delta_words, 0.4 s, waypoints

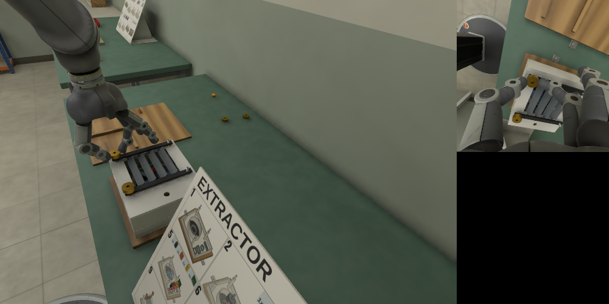R -264 395 483, 3 100 4, 66 -5 75, 21, tips 0 -23 175, 30 95 176, 0 21 178, -30 97 176. Base. Camera 511, 3 63 78, 100 -5 0

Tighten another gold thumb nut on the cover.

R away 1 cw 50 close 15t500513495i500500500m500479492r500498501 B500500499
